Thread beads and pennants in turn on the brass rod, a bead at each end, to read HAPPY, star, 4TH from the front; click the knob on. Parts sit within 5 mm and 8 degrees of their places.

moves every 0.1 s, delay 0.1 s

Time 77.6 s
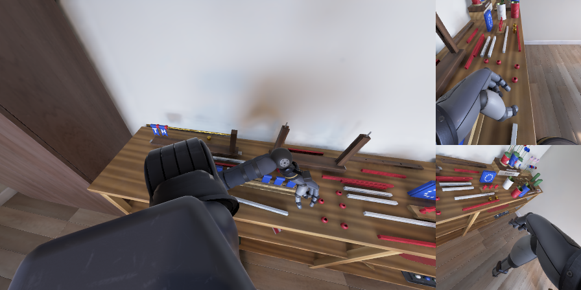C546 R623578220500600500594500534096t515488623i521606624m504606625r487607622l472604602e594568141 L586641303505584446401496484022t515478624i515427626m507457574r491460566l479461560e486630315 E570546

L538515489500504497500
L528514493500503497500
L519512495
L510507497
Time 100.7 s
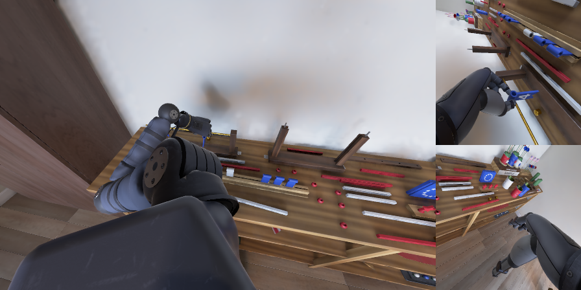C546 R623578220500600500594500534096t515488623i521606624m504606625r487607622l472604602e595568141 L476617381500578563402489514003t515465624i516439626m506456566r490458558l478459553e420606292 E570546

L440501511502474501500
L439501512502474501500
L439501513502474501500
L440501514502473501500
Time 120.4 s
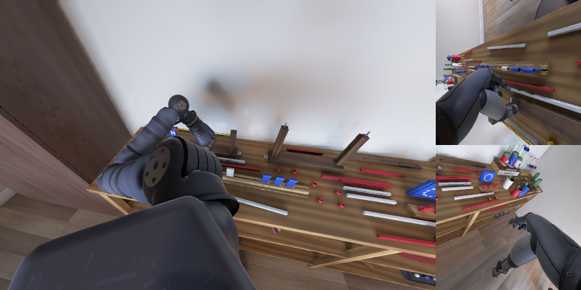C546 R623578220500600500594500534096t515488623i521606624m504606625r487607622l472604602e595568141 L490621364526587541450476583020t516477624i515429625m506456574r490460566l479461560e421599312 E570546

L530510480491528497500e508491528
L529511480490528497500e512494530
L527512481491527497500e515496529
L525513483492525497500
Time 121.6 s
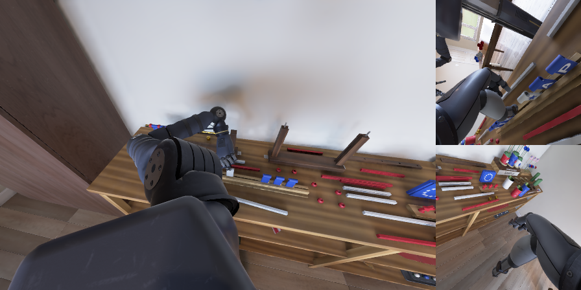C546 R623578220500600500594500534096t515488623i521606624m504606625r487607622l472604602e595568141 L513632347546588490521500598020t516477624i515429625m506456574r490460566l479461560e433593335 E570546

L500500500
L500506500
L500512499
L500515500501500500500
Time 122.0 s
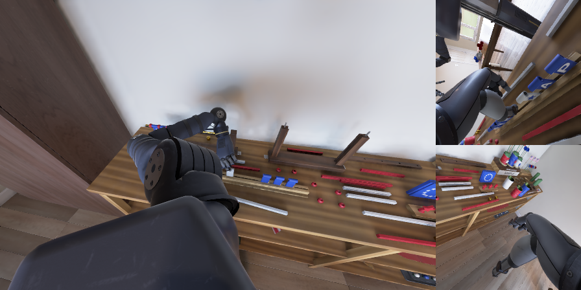C546 R623578220500600500594500534096t515488623i521606624m504606625r487607622l472604602e594568141 L513634347546588490521500598020t516477624i515429625m506456574r490460566l479461560e433593335 E570546

L500516500
L500514500
L500510500
L500505500
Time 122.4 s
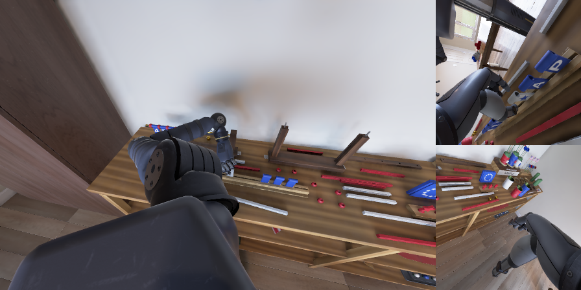C546 R623578220500600500594500534096t515488623i521606624m504606625r487607622l472604602e595568141 L513641347546588490521500598020t516477624i515429625m506456574r490460566l479461560e434595334 E570546

hold
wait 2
Lt500496500i500504500
hold
Lt500496500i500504500
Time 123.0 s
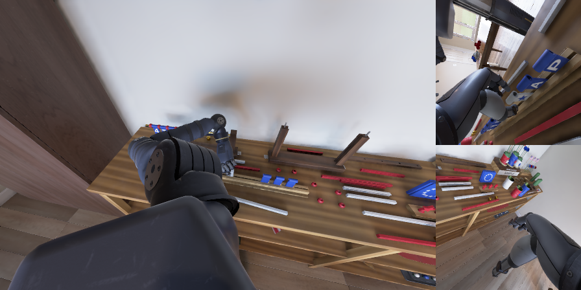C546 R623578220500600500594500534096t515488623i521606624m504606625r487607622l472604602e595568141 L513641347546588490521500598019t516477624i515429625m506456574r490460566l479461560e434595334 E570546

Lt500496500i500504500
Lt499496500i500504500
Li500504500
Lt499496500i500505500
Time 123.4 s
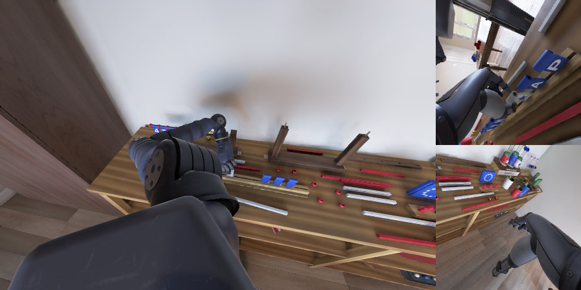C546 R623578220500600500594500534096t515488623i521606624m504606625r487607622l472604602e595568141 L513641347546588490521500598010t515471624i515435625m506456574r490460566l479461560e434595334 E570546

Li500505500
Lt500496500i500505500
Lt500496500i500505500
Lt501497499i501503499r500500499
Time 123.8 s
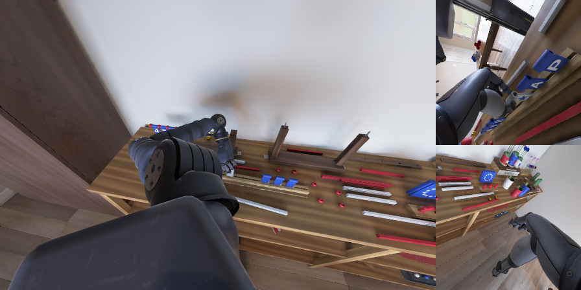C546 R623578220500600500594500534096t515488623i521606624m504606625r487607622l472604602e595568141 L513641347546588490521500598006t515468624i515439626m506456574r490460566l479461560e434595334 E570546

Lt501494498i501506498m500500497r500500497l500500497
hold
Lt501492498i501508498m500500497r500500497
Lm500500497r500500497l500500498
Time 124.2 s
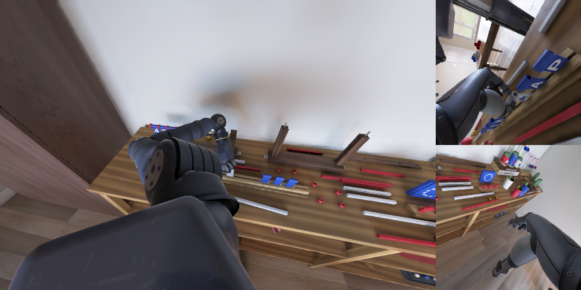C546 R623578220500600500594500534096t515488623i521606624m504606625r487607622l472604602e595568141 L513641347546588490521500598004t515467624i516440625m506456572r490460564l479461558e434595334 E570546

Lm500500497r500500497l500500498
Li501507498m500500497r500500497l501499498
L500498500m500500497r500499498l501499498
L500496500
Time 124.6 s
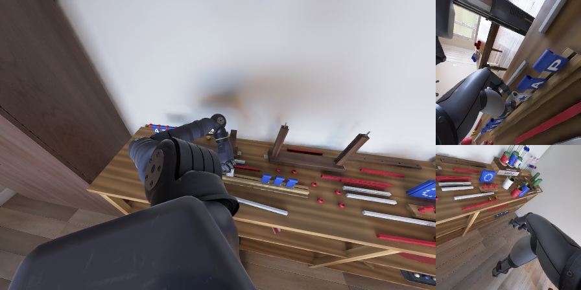C546 R623578220500600500594500534096t515488623i521606624m504606625r487607622l472604602e595568141 L513641347546588490521500598004t515467624i516441626m506456568r490460560l479460555e434595334 E570546

L500493500m500500497r500499498l500499498
L500489500
L500484500500498500500
L499479501500497500500
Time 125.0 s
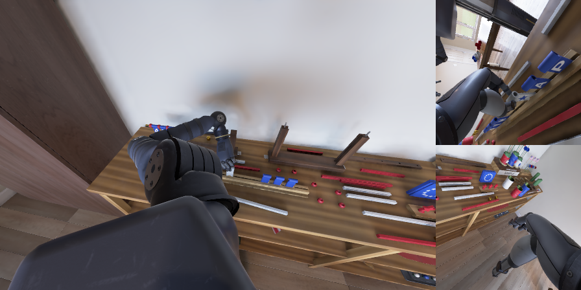C546 R623578220500600500594500534096t515488623i521606624m504606625r487607622l472604602e594568141 L513636347546588491520500598004t515467624i516441626m507456565r490459558l479459553e433594334 E570546

L498475503499494500500
L496472505499490499500r499499500
L494471508499486499500e491499491
L493477508499486499500t499501502i500500502m500501509r500501508l500502507e491499491
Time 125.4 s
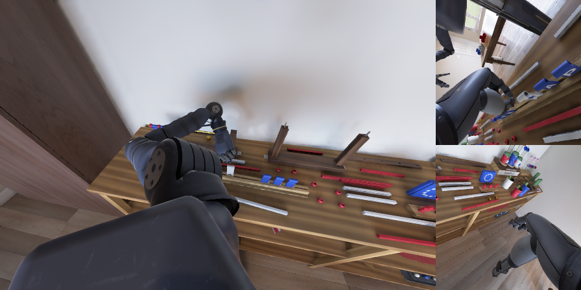C546 R623578220500600500594500534096t515488623i521606624m504606625r487607622l472604602e594568141 L511624349548588497505500600000t516460623i517447624m507456565r490458558l479459553e430593332 E570546

hold
Lt499499501i500502501
Lt500496500i500503499
L500500500t500498499
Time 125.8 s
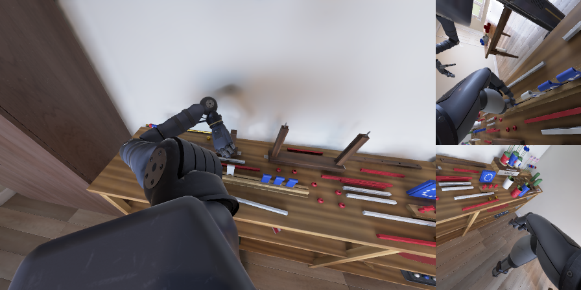C546 R623578220500600500594500534096t515488623i521606624m504606625r487607622l472604602e595568141 L510621350548588500499501600000t515461624i516447626m507457574r490460566l479461560e429593331 E570546

Lt500494498i501507498m500499499r500500498l500500499
L501501499m500500498l500500498
L504505497500503500500t500502500i500499500
L507508495500506500500t500512500i499487500m500500501r500500501l501500500
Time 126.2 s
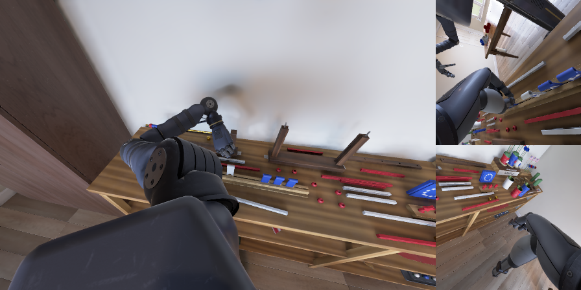C546 R624578220500600500594500534096t515488623i521606624m504606625r487607622l472604602e595568141 L511622350548588499500501600000t515460624i517449626m507457573r490460564l478461558e430593331 E570546

L508511495500507501500t500517501i498481500l500500502
L508512495501507501500t500515500r500500502
L508512494501508500500l500500501
L507512494500508500500
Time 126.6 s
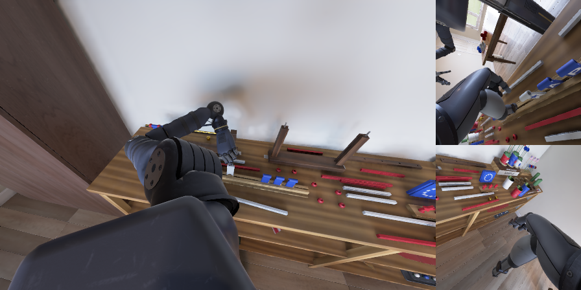C546 R623578220500600500594500534096t515488623i521606624m504606625r487607622l472604602e595568141 L514628347547588494512500599018t515476624i515430626m507456574r490460566l478461560e433593335 E570546

L507513495500507500500i500499500
L505512496501506500500
L502506497
hold
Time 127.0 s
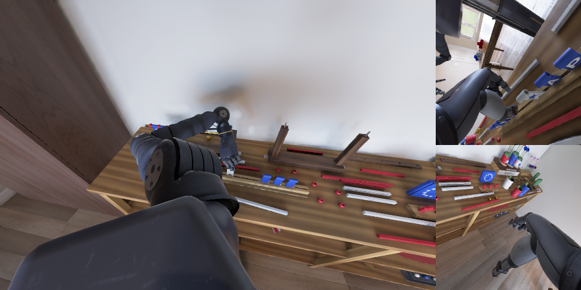C546 R623578220500600500594500534096t515488623i521606624m504606625r487607622l472604602e594568141 L517632345546588491521500598020t515478624i515430626m507456574r490460566l479461560e435593337 E570546

hold
L500500500
L500502500
L500508499
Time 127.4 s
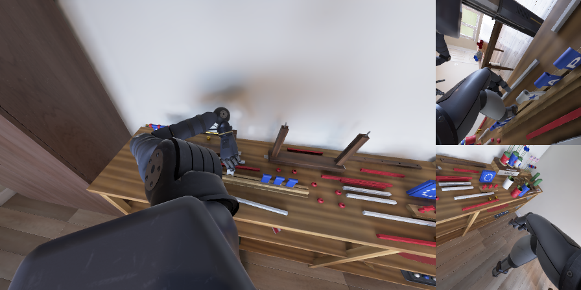C546 R623578220500600500594500534096t515488623i521606624m504606625r487607622l472604602e595568141 L517632345546588491521500598020t515478624i515430626m507456574r490460566l479461560e435593337 E570546

L500513498500500501500
L500516498
L500516499e500500500
L500513499
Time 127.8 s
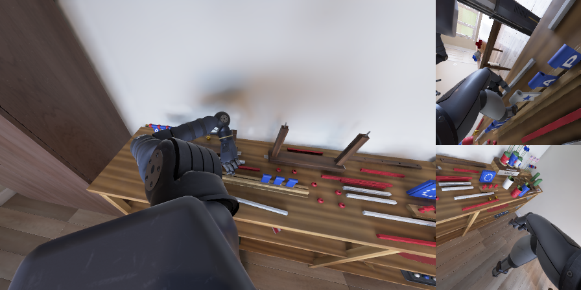C546 R623578220500600500594500534096t515488623i521606624m504606625r487607622l472604602e595568141 L517638344546589490521500598020t515478624i515430626m507456574r490460566l479461560e435594336 E570546

L500508499
L500504499
L500501500
hold
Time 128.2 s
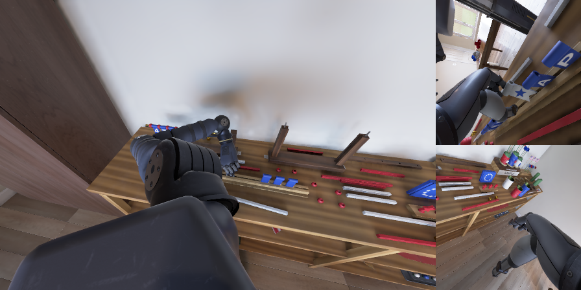C546 R623578220500600500594500534096t515488623i521606624m504606625r487607622l472604602e595568141 L517641344546589491521500598020t515478624i515430626m507456574r490460566l479461560e435594336 E570546

hold
L500490500
L500480500499500500500
L500477500
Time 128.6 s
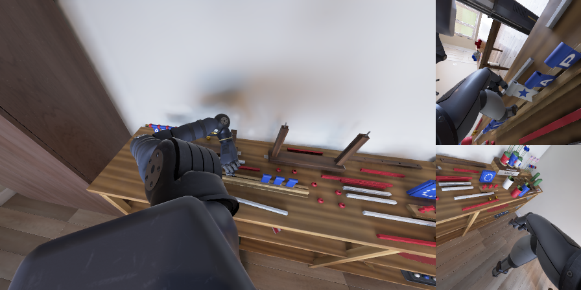C546 R623578220500600500594500534096t515488623i521606624m504606625r487607622l472604602e595568141 L517638344546589490521500598020t515478624i515430626m507456574r490460566l479461560e435594336 E570546

L500479500
L500488499
L500496500
hold
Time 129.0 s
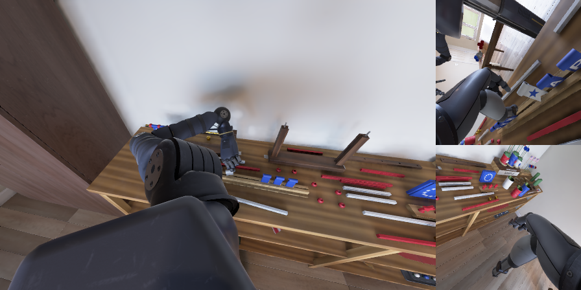C546 R623578220500600500594500534096t515488623i521606624m504606625r487607622l472604602e595568141 L517631344545589490521501598020t515478624i515430626m507456574r490460566l479461560e435592337 E570546

L500500500
L499500500
L497500501500501499500
L495501503
L494501504
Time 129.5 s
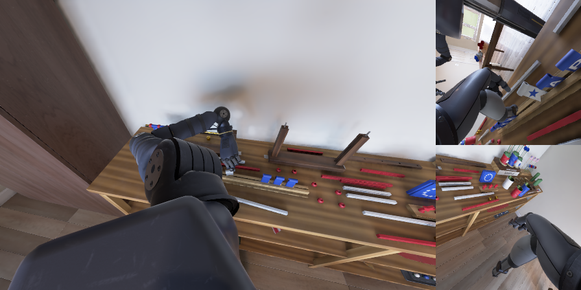C546 R623578220500600500594500534096t515488623i521606624m504606625r487607622l472604602e595568141 L516631345546588489522500598020t515478624i515430626m507456574r490460566l479461560e434593337 E570546

L494501503
L495502503
L495503503501500500500
L496502502
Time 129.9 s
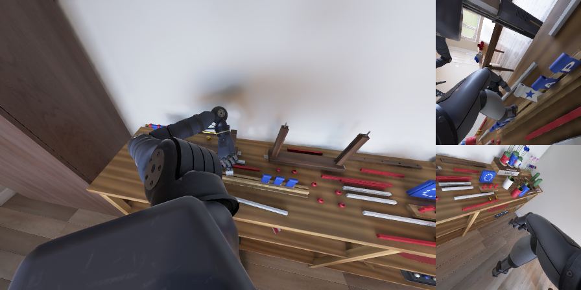C546 R623578220500600500594500534096t515488623i521606624m504606625r487607622l472604602e595568141 L513632346546588490522500598020t515478624i515430626m507456574r490460566l479461560e433593335 E570546

hold
hold
hold
L500498497501497498500
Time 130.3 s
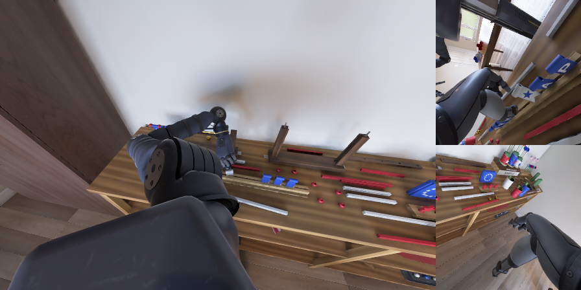C546 R623578220500600500594500534096t515488623i521606624m504606625r487607622l472604602e595568141 L513632347546588490521500598020t515478624i515430626m507456574r490460566l479461560e433593335 E570546

L499495495501494496500
L497494493502491496500
L497496492502490496500
L498497492502490495500
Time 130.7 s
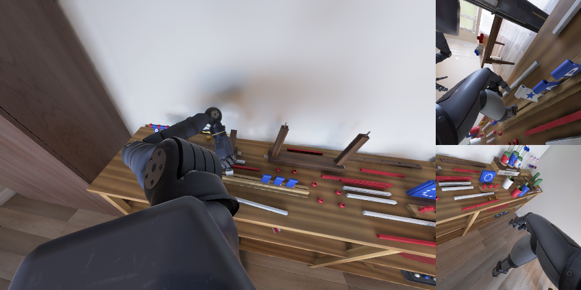C546 R623578220500600500594500534096t515488623i521606624m504606625r487607622l472604602e595568141 L512631345551586497511497599020t515478624i515430626m507456574r490460566l479461560e430595330 E570546

L498498493502490495500
L498499494502491496500e489505478
L498501495502493496500
L499501497501496498500
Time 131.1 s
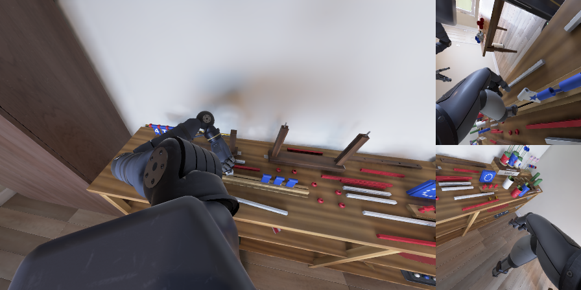C546 R623578220500600500594500534096t515488623i521606624m504606625r487607622l472604602e595568141 L511630342557581509495493600020t515478624i515430626m507456574r490460566l479461560e424599317 E570546

hold
L500500500
hold
L500501500
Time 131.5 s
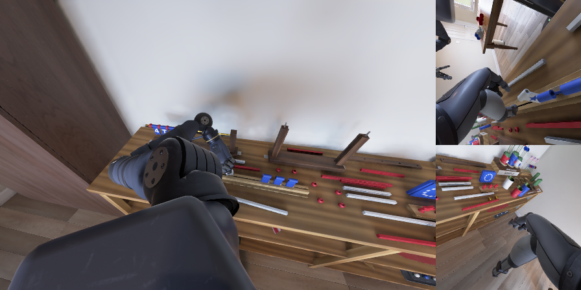C546 R623578220500600500594500534096t515488623i521606624m504606625r487607622l472604602e594568141 L511630342558581509494493600020t515478624i515430626m507456574r490460566l479461560e424600316 E570546

L500506500500499499500
L500512500
L500515500
L499516500
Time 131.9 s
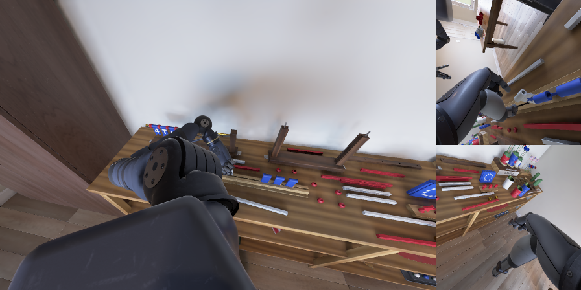C546 R623578220500600500594500534096t515488623i521606624m504606625r487607622l472604602e595568141 L511634342558581510493493600020t515478624i515430626m507456574r490460566l479461560e424601315 E570546

L499514500
L500509500
L500504499
hold
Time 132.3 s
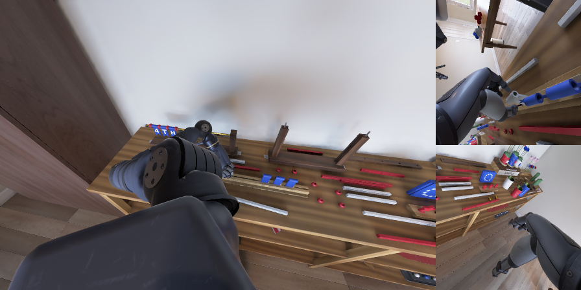C546 R623578220500600500594500534096t515488623i521606624m504606625r487607622l472604602e595568141 L511639342558581510493493600020t515478624i515430626m507456574r490460566l479461560e424602314 E570546

L500500500
hold
Lt500496501i500505500
Li500506500
Lt500495500i500506500
Lt500494500i500506500
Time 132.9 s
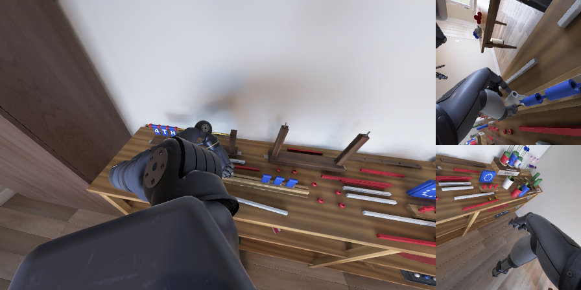C546 R623578220500600500594500534096t515488623i521606624m504606625r487607622l472604602e595568141 L511639342558581510493493600015t515474625i515434626m507456574r490460566l479461560e424602314 E570546

Lt500494500i501506500
Lt500495500i501506500
Lt500495500i501506500
Lt500498499i500503499
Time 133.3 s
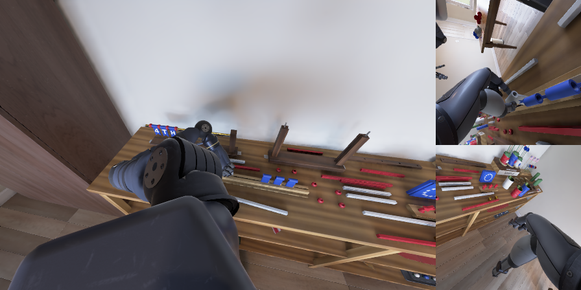C546 R623578220500600500594500534096t515488623i521606624m504606625r487607622l472604602e595568141 L511639342558581510493493600006t515469625i516440626m507456574r490460566l479461560e424602314 E570546

Lt501494498i501506498m500500499r500500499l500500499
Lt501492497i501507497m500500497r500500497l501500497
Lt501491498i501507498
Lm500500497r500500497
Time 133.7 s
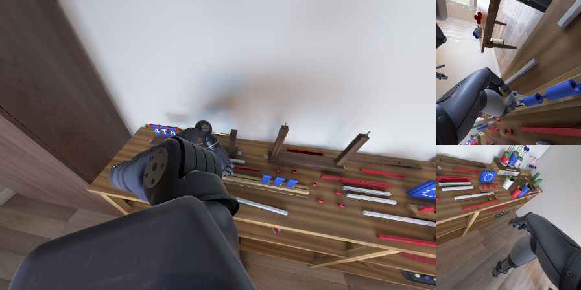C546 R623578220500600500594500534096t515488623i521606624m504606625r487607622l472604602e595568141 L511639342558581510493493600005t515468624i516441626m507456572r490460564l479461558e424602314 E570546

Lt500493498i501508498m500500497r500500497l500500498
Lm500500497l500500498
Lm500500497r500500497l500500498
hold
